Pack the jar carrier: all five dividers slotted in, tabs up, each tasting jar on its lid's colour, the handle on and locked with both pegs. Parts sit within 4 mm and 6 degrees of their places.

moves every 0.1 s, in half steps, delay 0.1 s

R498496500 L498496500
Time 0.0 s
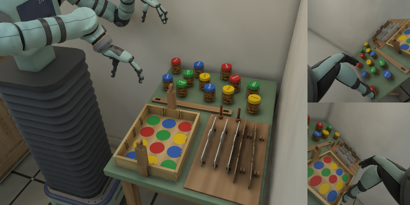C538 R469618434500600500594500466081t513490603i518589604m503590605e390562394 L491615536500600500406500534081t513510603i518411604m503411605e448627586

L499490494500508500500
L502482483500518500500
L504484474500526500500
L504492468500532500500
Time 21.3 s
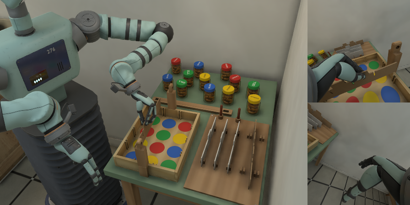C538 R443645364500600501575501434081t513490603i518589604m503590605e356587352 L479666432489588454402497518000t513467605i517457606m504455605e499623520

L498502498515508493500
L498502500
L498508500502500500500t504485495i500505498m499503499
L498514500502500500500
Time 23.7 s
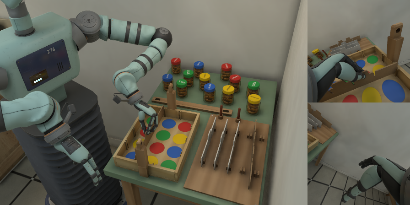C538 R443645364500600501575501434081t513490603i518589604m503590605e356587352 L479678431488589457403497522000t513467605i518457606m503454605e497629520

L498510500t501496499i500501500m500501500
Lt500501500i500499500m500499500
Lt500501500i500499501m500499500
L498498502t500501500i500498501m500498500
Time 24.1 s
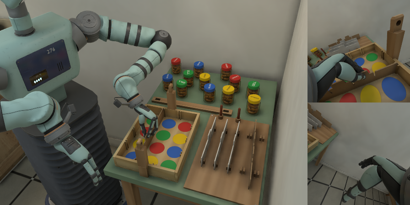C538 R443645364500600501575501434081t513490603i518589604m503590605e356587352 L479681431488590457403497522001t513468606i518456606m503454606e496631520

Lt500502500i500497501m500497500
Lt500505499i500493500m500494500
Lt500506499i500491500m500493500
Lt500504499i500491500m500496500
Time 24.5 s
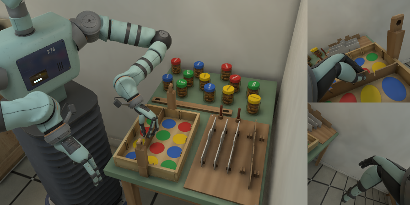C538 R443645364500600501575501434081t513490603i518589604m503590605e356587352 L479681431488590457403497522006t512471605i518453607m503450605e496631520

Lm500499500
L500494500i500499499m500501500e503492495
L500468502500502498500t500499500e508476497
L502440502502504498500e512460500
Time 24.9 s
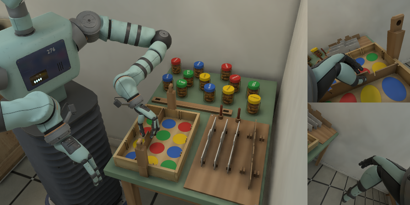C538 R443645364500600501575501434081t513490603i518589604m503590605e356587352 L479681431488590457403497522016t513475604i518446606m503447605e497630520

L511436502507514495500
L519446505510524490500
L525460504510530490500
L525474504510530490500
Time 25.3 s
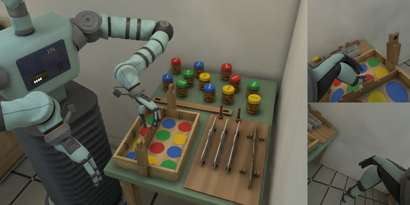C538 R443645364500600501575501434081t513490603i518589604m503590605e356587352 L482669432488592463405501532014t512474604i518447606m503447605e499620522

L521490504510526490500
L515504503507520493500
L509506503504510497500
L502500502
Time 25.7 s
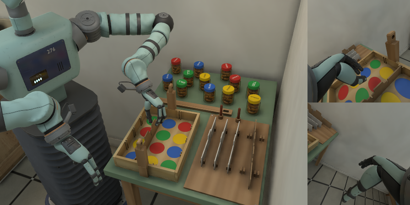C538 R443645364500600501575501434081t513490603i518589604m503590605e356587352 L487667433488595472414504551014t512474604i518447606m503447605e499615525

hold
hold
B501500500
B508503499
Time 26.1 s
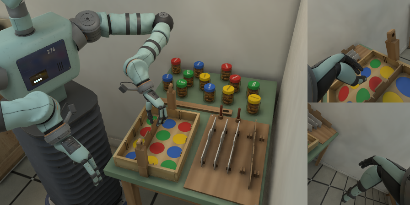C538 R443645364500600501575501434081t513490603i518589604m503590605e356587352 L487667433487595473414503551014t512474604i518447606m503447605e499615526

B520508498
B528512498
B527511498
B517507499
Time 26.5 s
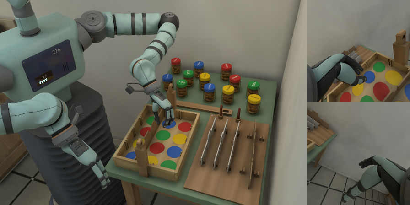C538 R451645361500600501575501434081t513490603i518589604m503590605e364587349 L496667429487595473415504552014t512474604i518447606m503447605e507615522

hold
hold
hold
hold
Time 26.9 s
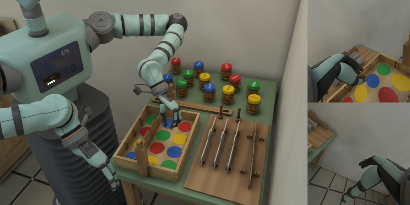C538 R454644360500600500575500434081t513490603i518589604m503590605e367587348 L498667428487595472415504552014t512474604i518447606m503447605e512614521

hold
hold
hold
hold
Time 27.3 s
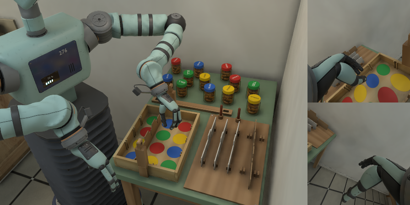C538 R455645359499600501575501434081t513490603i518589604m503590605e368587348 L499668427487595473415503552014t512474604i518447606m503447605e512615521

hold
L523490492500498498500
L557488479500494498500
L578492473502492498500
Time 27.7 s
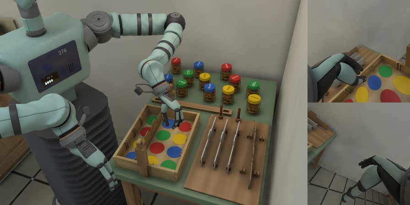C538 R454644360500600500575500434081t513490603i518589604m503590605e367587348 L503666426488595472414504551014t512474604i518447606m503447605e512614521

L590496469501490496500
L590496467499490496500
L590496469499490494500
L590498469501490494500e502504465
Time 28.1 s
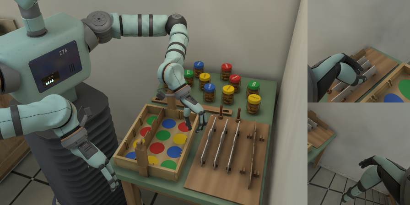C538 R454645360499600501575501434081t513490603i518589604m503590605e368587348 L523666419492596473411505545014t512474604i518447606m503447605e512614517

L590500469501490494500e502502455
L592500469499490494500
L593500466499490494500
L592502467499490494500
